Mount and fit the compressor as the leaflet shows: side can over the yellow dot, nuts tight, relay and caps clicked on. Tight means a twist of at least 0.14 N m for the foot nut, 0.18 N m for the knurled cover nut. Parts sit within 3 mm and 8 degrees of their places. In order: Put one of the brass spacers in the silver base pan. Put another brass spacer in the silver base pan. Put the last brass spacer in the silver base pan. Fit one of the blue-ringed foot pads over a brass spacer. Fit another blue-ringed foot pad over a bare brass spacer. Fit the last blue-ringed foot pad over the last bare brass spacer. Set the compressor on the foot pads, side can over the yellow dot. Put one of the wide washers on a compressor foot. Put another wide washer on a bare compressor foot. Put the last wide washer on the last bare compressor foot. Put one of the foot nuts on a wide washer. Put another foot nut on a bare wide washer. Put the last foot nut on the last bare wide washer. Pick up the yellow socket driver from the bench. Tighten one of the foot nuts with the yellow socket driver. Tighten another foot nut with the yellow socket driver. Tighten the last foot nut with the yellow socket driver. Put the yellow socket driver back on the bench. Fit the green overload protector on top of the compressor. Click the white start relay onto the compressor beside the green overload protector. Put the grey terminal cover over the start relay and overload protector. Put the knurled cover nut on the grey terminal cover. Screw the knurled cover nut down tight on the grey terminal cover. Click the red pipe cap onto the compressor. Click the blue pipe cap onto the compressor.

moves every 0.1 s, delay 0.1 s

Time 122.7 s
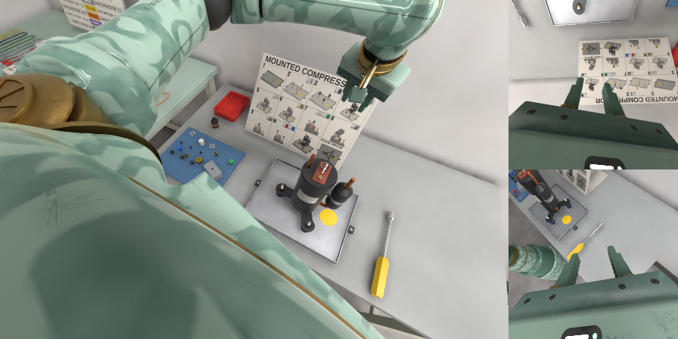C559 R624585250475577559591499541052e605543153 L552583349517595527431492572035e473530352 E544559

R514500440488512497500 L448521512498516510500
R514500439487512497500 L447518510497515512500
R514500440487511498500 L447515508496514514500
R514500443488511498500 L447513508497513515500
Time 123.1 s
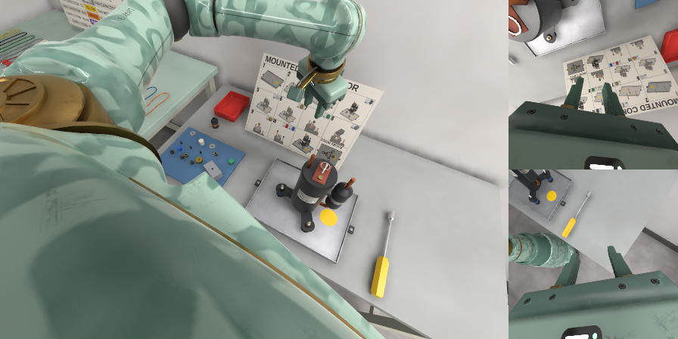C559 R630586226488587548597499525052e596528140 L531592354510597522451486586035e454536355 E544559

R512500451490509499500 L448514508497513515500
R509500462492507499500 L447515508497514515500
R505499479495504500500 L448518509497514515500
L449520511497514514500
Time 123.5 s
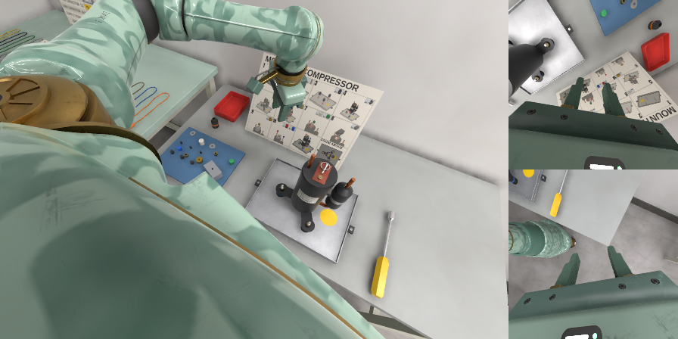C559 R635586206496593536599500512052e589518135 L509598358494598517473482595035e440537354 E544559

R500500499499500500500 L451523512497514514500
L452525512498514513500
L453527513498515513500
L455530513497515512500
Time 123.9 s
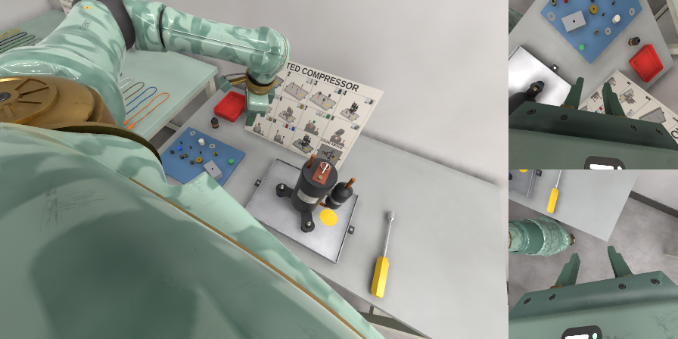C559 R636586204496594534599500510052e589518134 L488608362478596516497483599035e429540351 E544559

L457533514497515512500
L460535515497515512500
L461536516497516511500
L462538515497516511500
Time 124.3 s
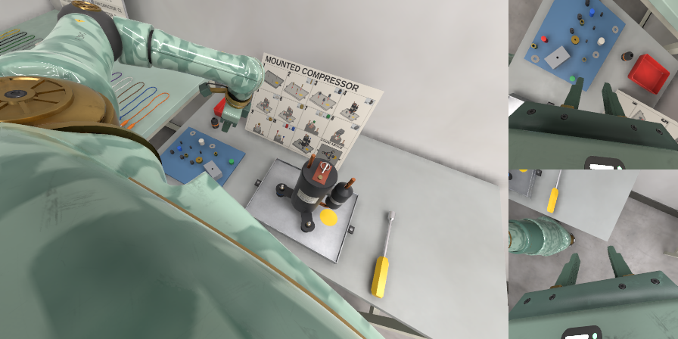C559 R636586204496594534599500510052e589518134 L471620367467593517519488598035e422544348 E544559

L462540516498515511500
L466540517499514510500
L475536515500511507500
L485529511500507504500
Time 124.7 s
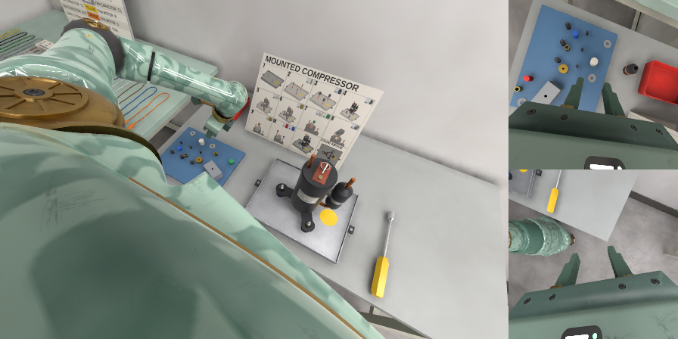C559 R636586204496594534599500510052e589518134 L453638375455586523543499590035e421549347 E544559

L493516506
hold
hold
hold
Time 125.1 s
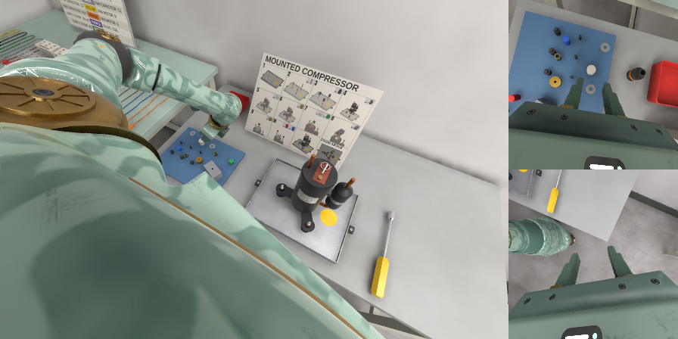C559 R636586204496594534599500510052e589518134 L449646378453585525549501587035e422553346 E544559

L501500500
hold
R500500500
R501501500
hold
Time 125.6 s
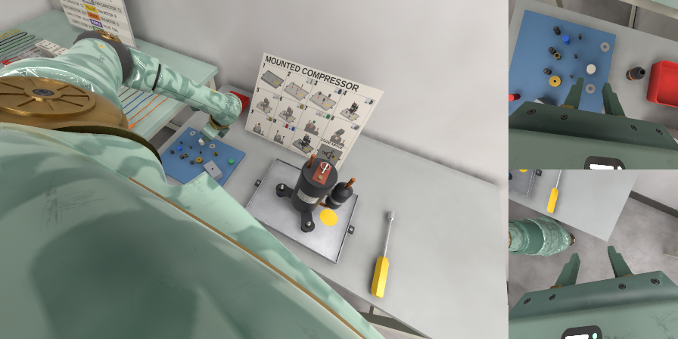C559 R636586204496594534599500510052e589518134 L449646378454585525549500587035e422553346 E544559

R500500500
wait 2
L499512501501500500496
L500523501
L500529500
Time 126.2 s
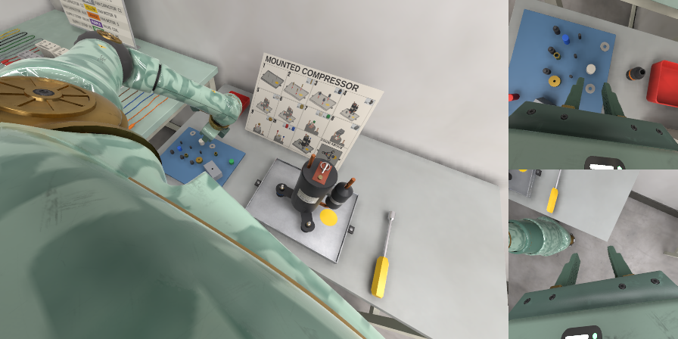C559 R636587204496594534599500510052e589518135 L449648378454585526549500587031e423554347 E544559

L500526500
L500520500
L500512500
L500505500
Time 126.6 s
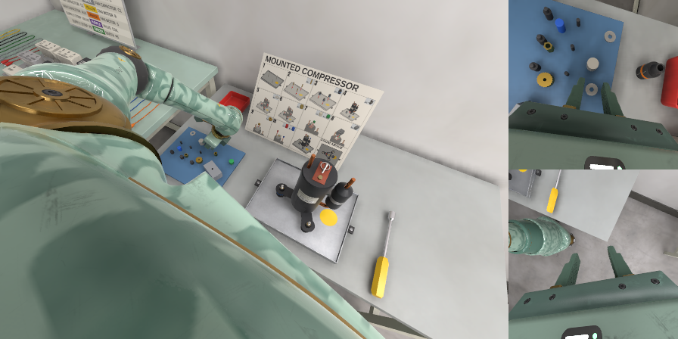C559 R636586204496594534599500510052e589518134 L449659378453585526549500587031e428560346 E544559

hold
hold
L500500499500500500469
hold
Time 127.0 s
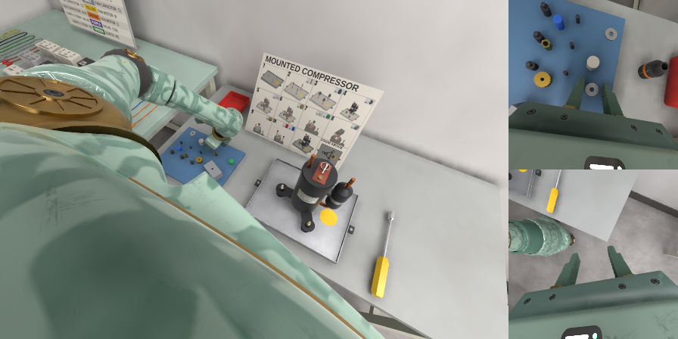C559 R636587204496594534599500510052e589518135 L449660379453584526549500587031e429561346 E544559

hold
hold
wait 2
L500493500
L500480500
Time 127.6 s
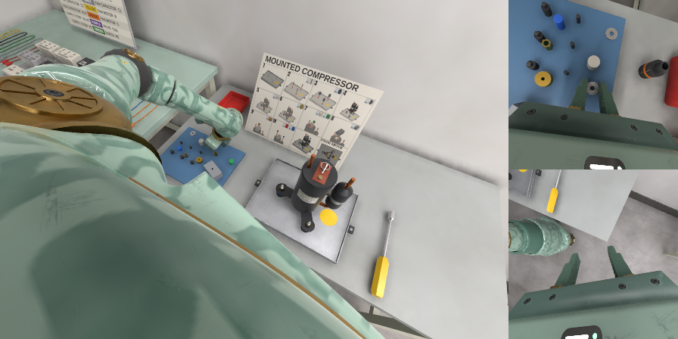C559 R636587204496594534599500510052e589518135 L449660378453584526549500587021e429561346 E544559

L500470500
L499468500
L499475500500500500500
hold
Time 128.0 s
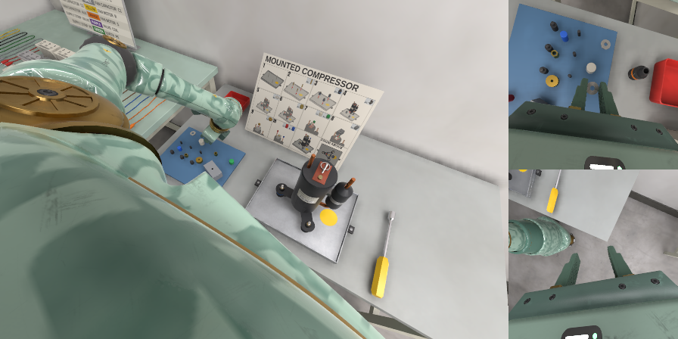C559 R636587204496594534599500510052e589518135 L449648378454585526549499587021e424555346 E544559

L500497500
hold
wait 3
L501500501
hold
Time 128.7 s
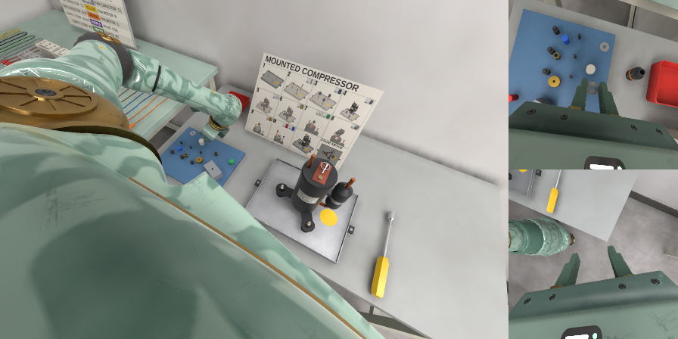C559 R636587204496594534599500510052e589518135 L449647378454585526549500587021e422553346 E544559

L500500501
hold
hold
L509493492499502500500
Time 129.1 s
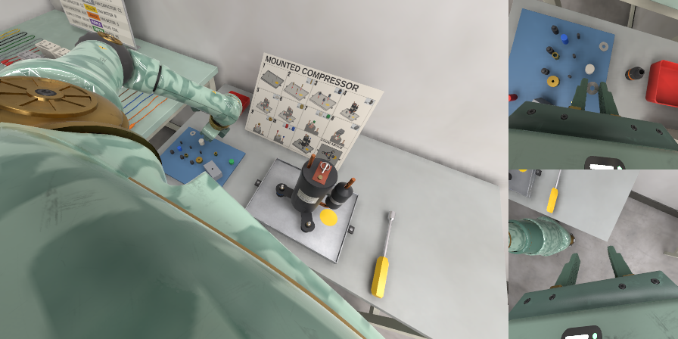C559 R636587204496594534599500510052e589518135 L449647379454585526549500587021e422554346 E544559

L519487483497504499500
L528487472496506499500e507496504
L532492464494508499500e512499505
L534495459494509499500
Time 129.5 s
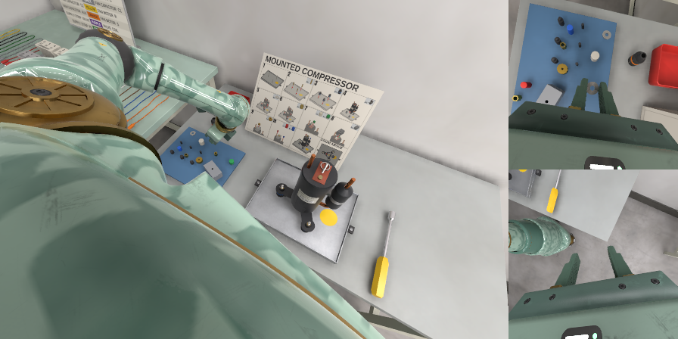C559 R636586204496594534599500510052e589518135 L458643370457586526555502584021e423552347 E544559

L533497456493509499500
L530498454493508499500
L527498452492508499500
L523498451492508500500
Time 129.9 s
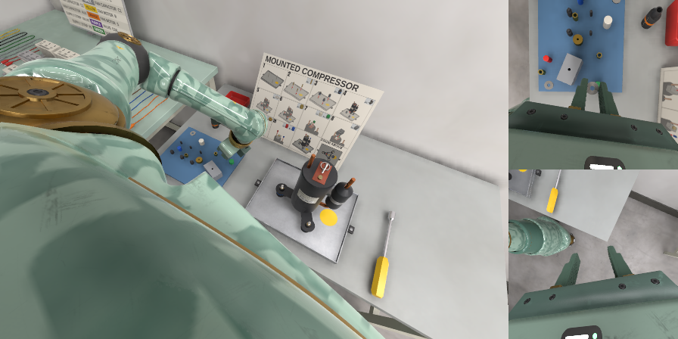C559 R636587204496594534599500510052e589518135 L472641352461589523565509576021e430555349 E544559

L521498449492508500500
L518498448491508501500
L516498448491507502500
L515497448491507502500
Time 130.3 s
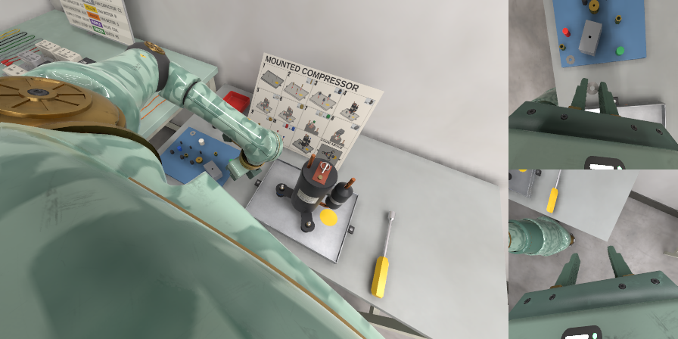C559 R636587204496594534599500510052e589518135 L480641330463592516573518566021e440559349 E544559

L516497448492507502500
L520497450494507501500
L525496453496508501500
L531495459500509500500
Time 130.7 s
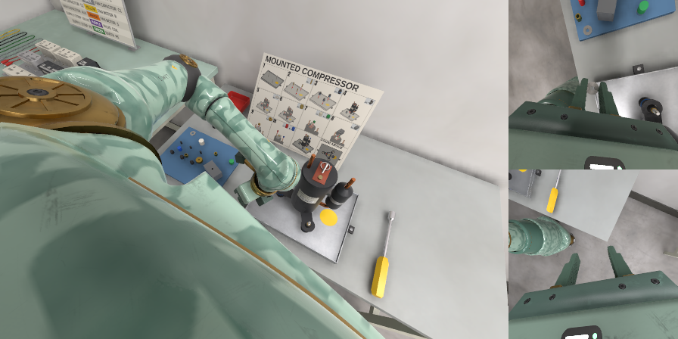C559 R636586204496594534599500510052e589518135 L488639309463592511579525556021e455565348 E544559

L538495464504509499500
L543494472507509498500
L548493478510509496500
L551493484512508495500
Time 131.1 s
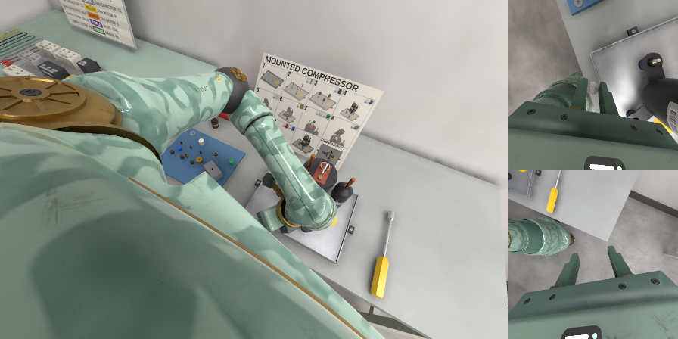C559 R636587204496594534599500510052e589518135 L505637295466591523586521546021e481567341 E544559

L553495488513508494500
L553499490513508494500e543497464
L550504492512507494500e533504463
L540511495509505495500
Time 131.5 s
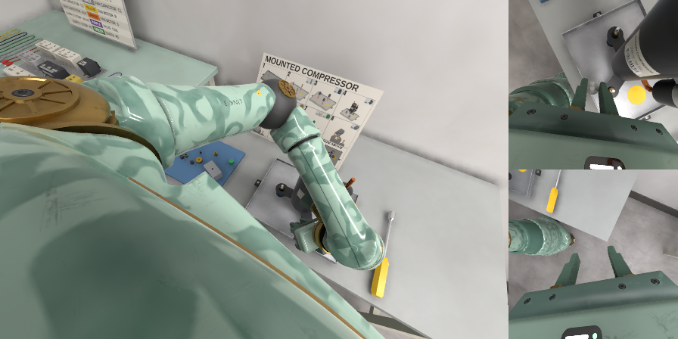C559 R636587204496594534599500510052e589518135 L524636290475588540591508540021e503563327 E544559

L527514499505503496500
L514511501
hold
hold
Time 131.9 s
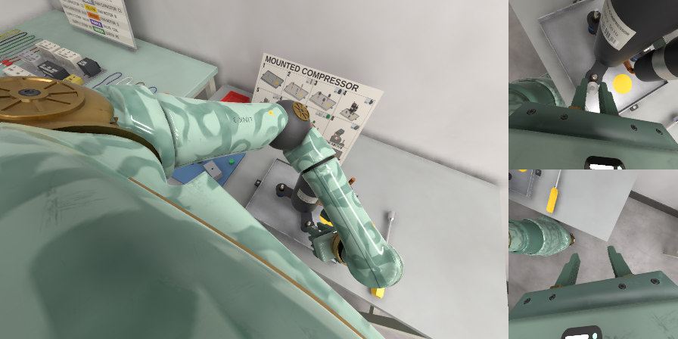C559 R636587204496594534599500510052e589518135 L537641289481585549593500536021e509567317 E544559

L499500500500500500500
L499500500
L499500502
L498502507
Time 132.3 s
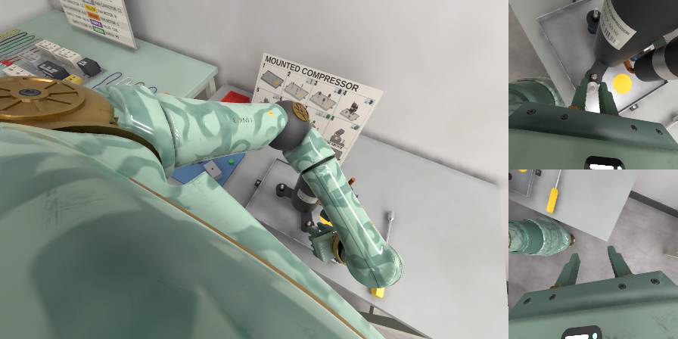C559 R636587204496594534599500510052e589518135 L537641289481585549593500536021e509567317 E544559

L496503512
L495504515
L496504514
L498504509
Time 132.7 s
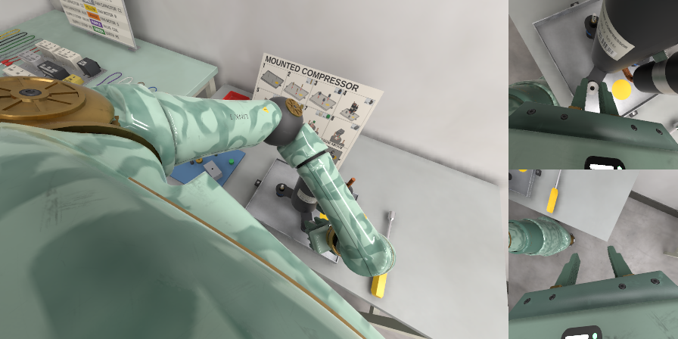C559 R636587204496594534599500510052e589518135 L536642294481585549593500536021e506568320 E544559

L499503503
L499502500
L499502500
L500502500
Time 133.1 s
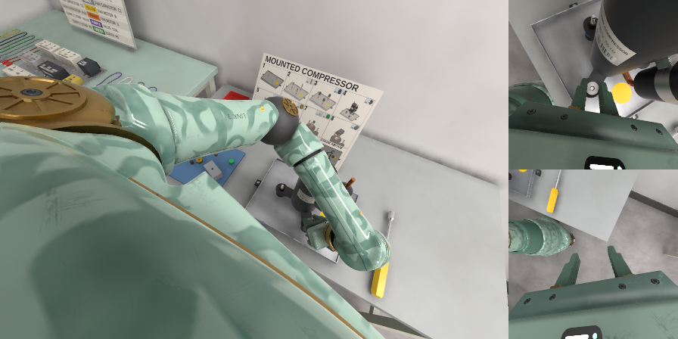C559 R636587204496594534599500510052e589518135 L535643296481585549593500536021e505569322 E544559

L500503500
L500504500
L500504500
hold
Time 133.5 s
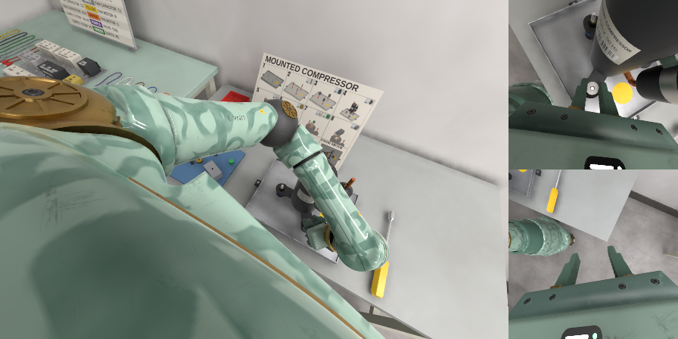C559 R636587204496594534599500510052e589518135 L535645296481585549593500536021e504570321 E544559

L499501500
hold
hold
L500502500
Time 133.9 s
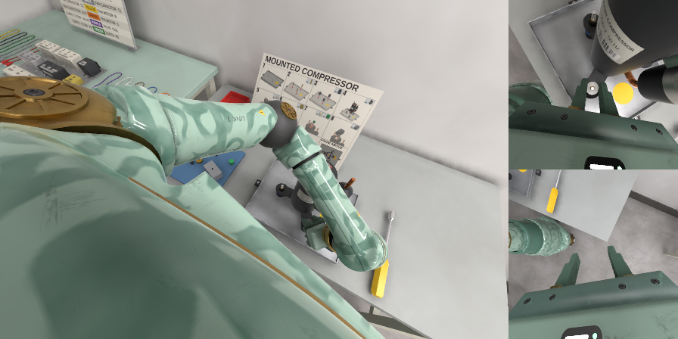C559 R636587204496594534599500510052e589518135 L535646296481585549593500536021e504570321 E544559

L500504500
L500506500
L500505499
L500503499
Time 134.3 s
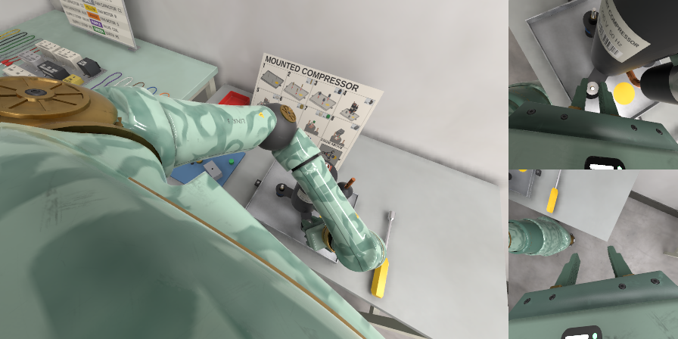C559 R636587204496594534599500510052e589518135 L535648296481585549593500536021e504572320 E544559

hold
hold
hold
L499500501500500500515
hold
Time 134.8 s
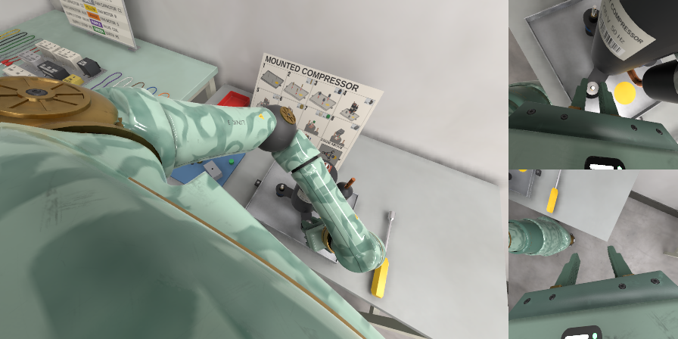C559 R636587204496594534599500510052e589518135 L535648295481585549593500536021e504572320 E544559

hold
hold
L500492499
L500479499
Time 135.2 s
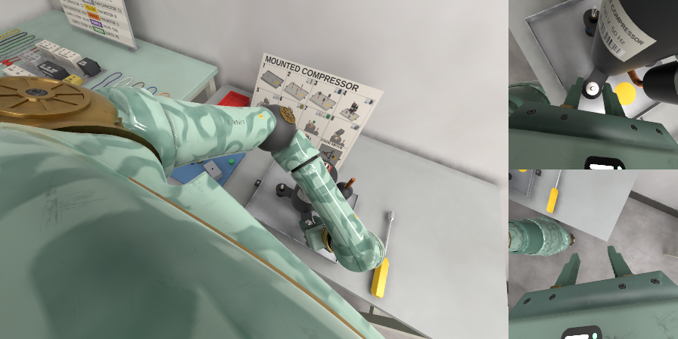C559 R636587204496594534599500510052e589518135 L535648296481585549593500536036e504572320 E544559

L500465499
L500455498e511467511
L500447497e512460511
L499443497499500500500e511453510
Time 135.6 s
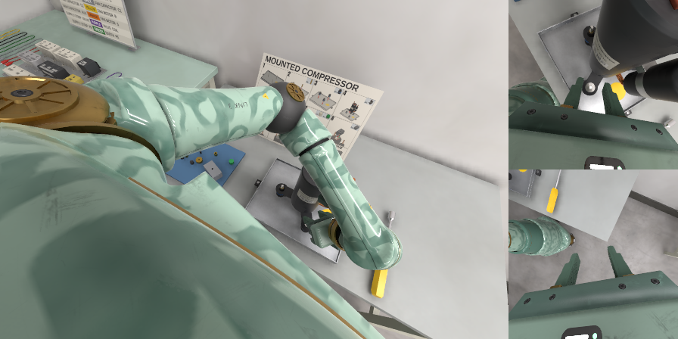C559 R636587204496594534599500510052e589518135 L536635295482585549594500535036e507563324 E544559

L497443499e507450511
L494443502498499500500e501450513
L489445506495499499500e490456519
L483449513492499498500
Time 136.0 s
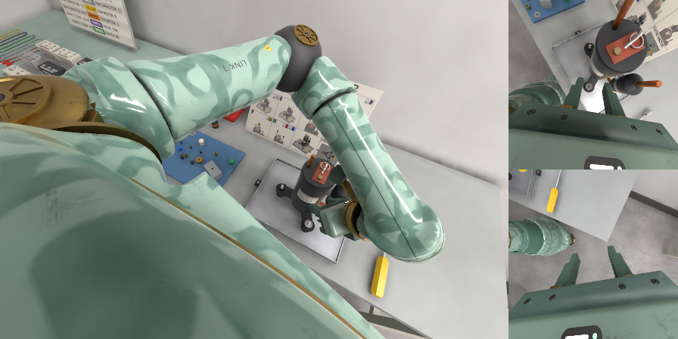C559 R636587204496594534599500510052e589518135 L534609295483587546594499535036e509543329 E544559

L475464521490500497500
L468486530487500496500
L464505536487500496500e425527542
L462515538489499497500e420535532
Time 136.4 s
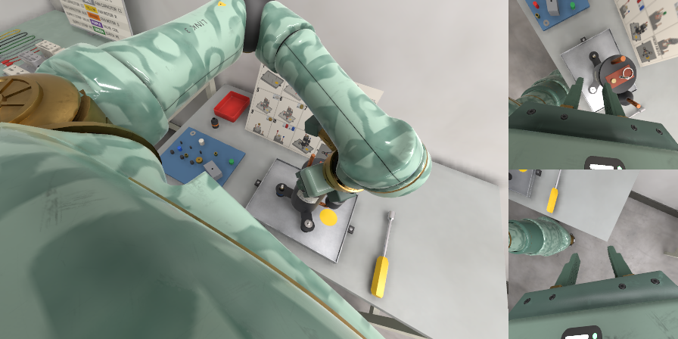C559 R636587204496594534599500510052e589518135 L524597305489594532594499535036e492534344 E544559

L463519538492499497500e420533520
L463519538495499498500e424527509
L463519539499500500500
L463518540502500501500
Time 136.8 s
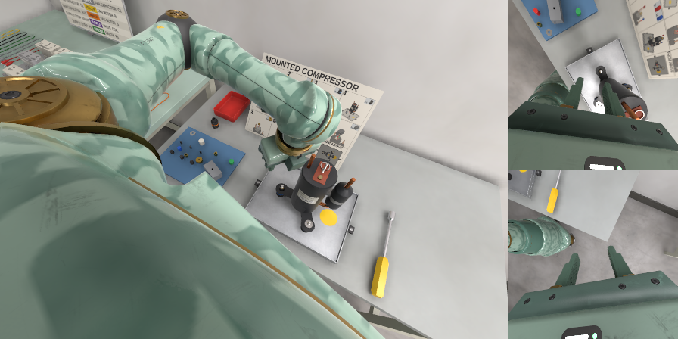C559 R636586204496594534599500510052e589518135 L508605321492597521593500536036e459548353 E544559

L463517541504499501500
L462517542506499502500
L462517542507499503500
L462516542508499503500
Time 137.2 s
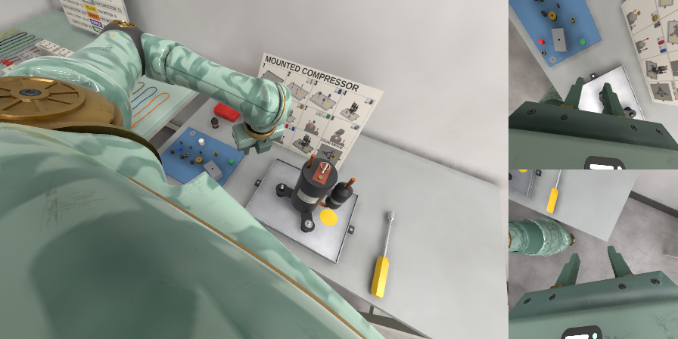C559 R636586204496594534599500510052e589518135 L492612338489596527593500537036e434551351 E544559

L462516542509499503500
L462516541508500503500
L461517540507500503500
L460516539507500502500
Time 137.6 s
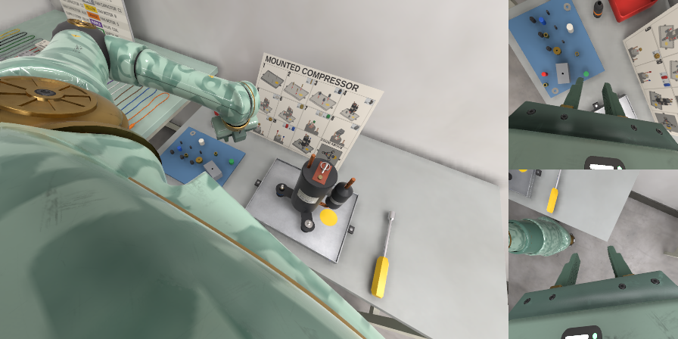C559 R636586204496594534599500510052e589518135 L476619356485592537593500537036e417548345 E544559

L460517538506500502500
L460517538505500502500
L459517537504500501500
L459517536504500500500
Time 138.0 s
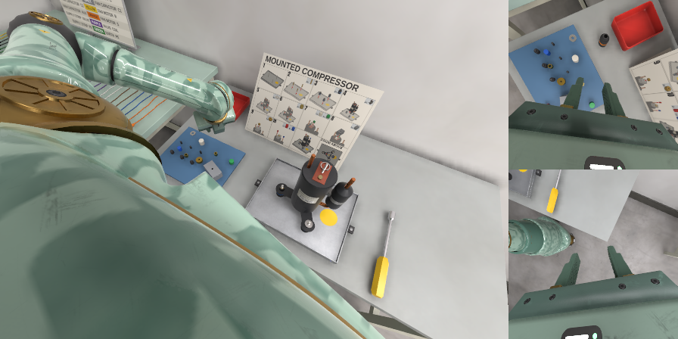C559 R636586204496594534599500510052e589518135 L459627372481588544593501537036e407544340 E544559

L459518535503501500500
L459520534502501500500
L459522532502501500500
L460526530502500500500
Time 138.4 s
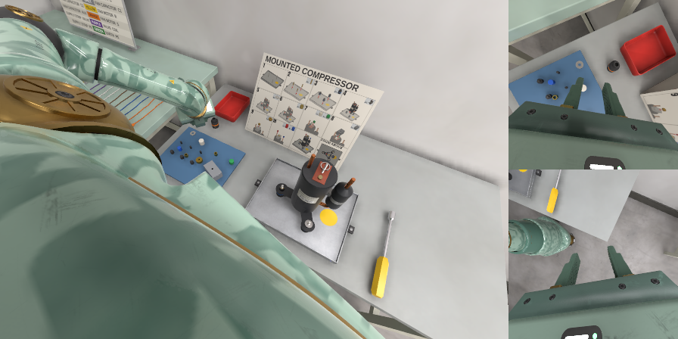C559 R636586204496594534599500510052e589518135 L441634387481586548593500536036e402540337 E544559

L466528524
L476528516501500500500
L487522508
L496512502
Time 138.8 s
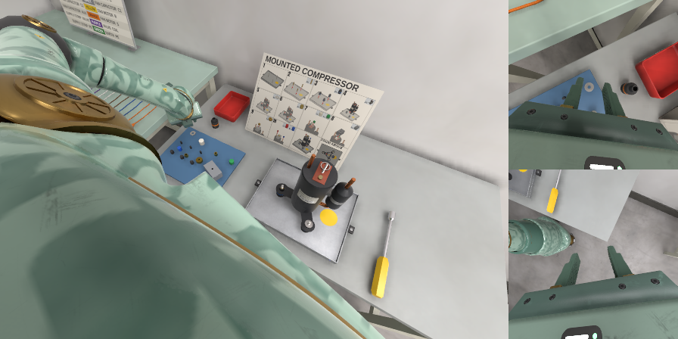C559 R636586204496594534599500510052e589518134 L427646396481585550593501536036e403543337 E544559

L500503500
hold
hold
L502511500500500500495
L502522500
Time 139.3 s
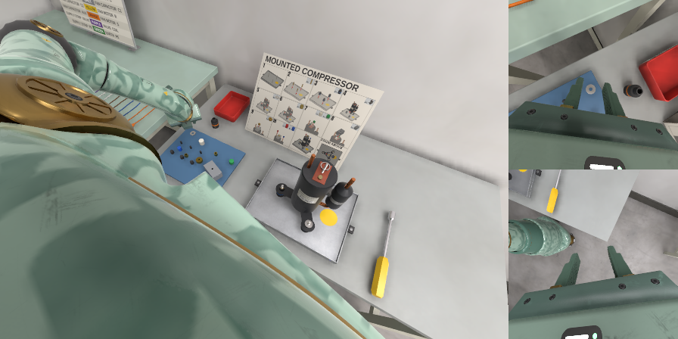C559 R636586204496594534599500510052e589518135 L427647397481585550593500536036e404545337 E544559

L502527499500500499500
L501524500
L500518499e510510504
L500511499
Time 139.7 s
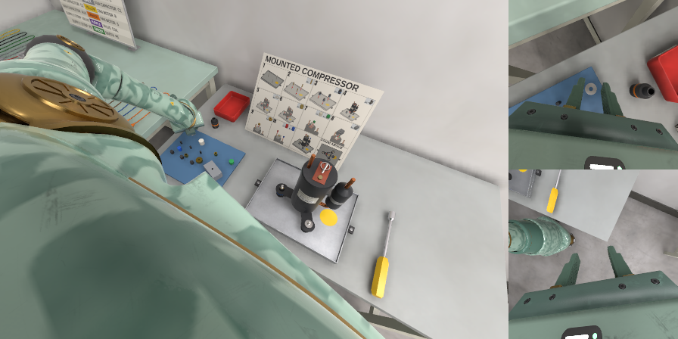C559 R636586204496594534599500510052e589518134 L428656396481585550593500536031e408552339 E544559

hold
hold
hold
L500501500500500500469
hold
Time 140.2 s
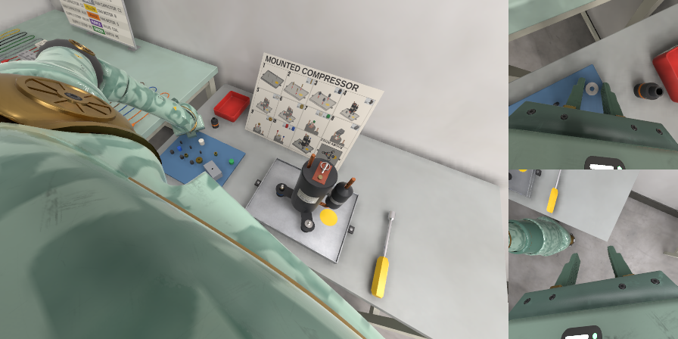C559 R636586204496594534599500510052e589518135 L428660396481585550593500536031e410553340 E544559

hold
hold
hold
hold
L500493500
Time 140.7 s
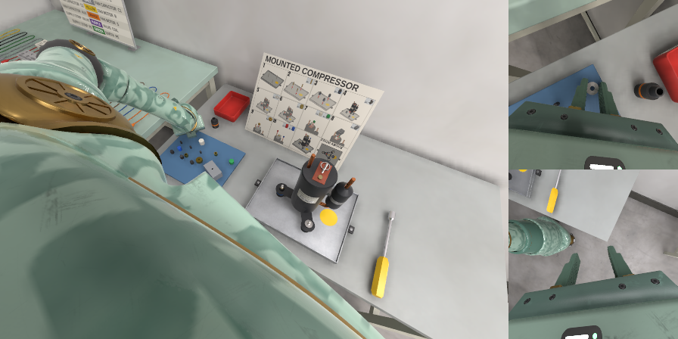C559 R636586204496594534599500510052e589518135 L427660396481585550593500536021e410553340 E544559

L500480500
L499469501
L500468500
L500476500
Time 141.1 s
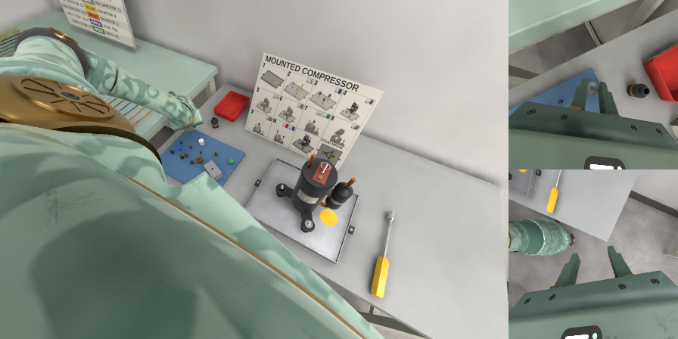C559 R636586204496594534599500510052e589518134 L427651396481585550593500536021e406548339 E544559

L500488500
hold
hold
hold
L509493492500505500500
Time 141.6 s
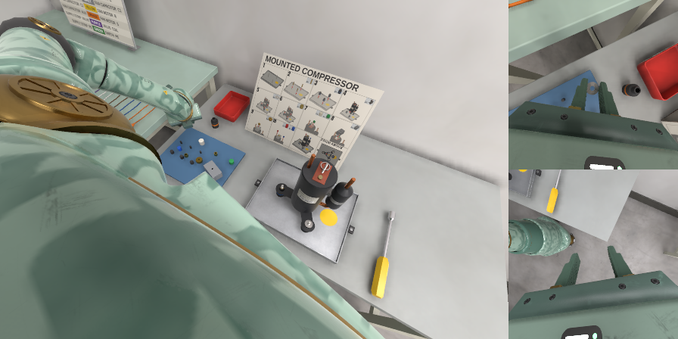C559 R636586204496594534599500510052e589518134 L428646396481585550593500536021e404544337 E544559

L520487483500510500500
L530486475500514500500
L537490469500517500500
L540494467500519500500
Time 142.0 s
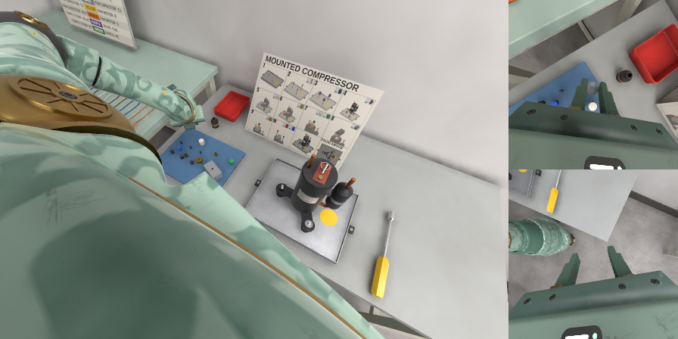C559 R636586204496594534599500510052e589518135 L435642390487585552597500524021e401541336 E544559

L541496466500519500500
L541498466499519500500
L541498466500519500500
L541499466500519499500
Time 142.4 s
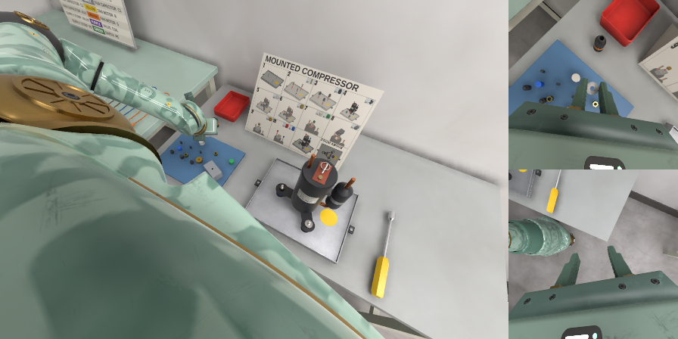C559 R636586204496594534599500510052e589518134 L452640376502585553600500497021e402542336 E544559

L541500466500519499500
L541501465499519500500
L541500465500519500500
L541500466500519500500e517515508
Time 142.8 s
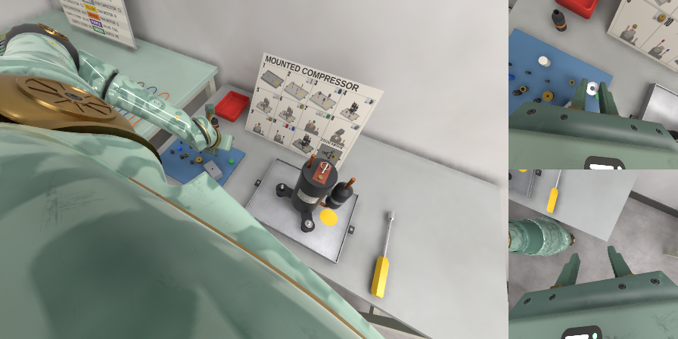C559 R636586204496594534599500510052e589518135 L470640362516585550595500469021e405547338 E544559

L540500465500519500500
L540498465500519500500
L539498464500519500500
L540496464500519499500
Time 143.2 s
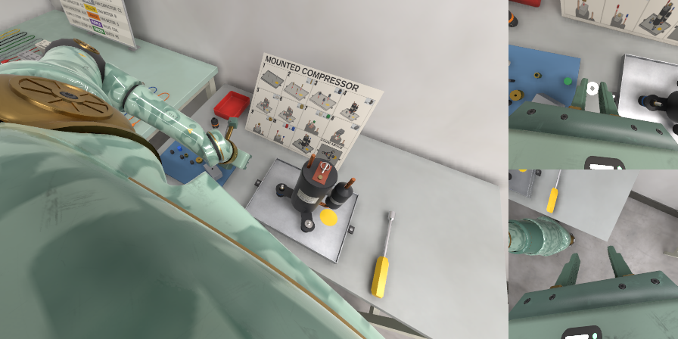C559 R636586204496594534599500510052e589518135 L487640347529585544583501444021e413554341 E544559

L539496464499519499500
L539496463499519500500
L537498464500518500500
L530503471500515500500
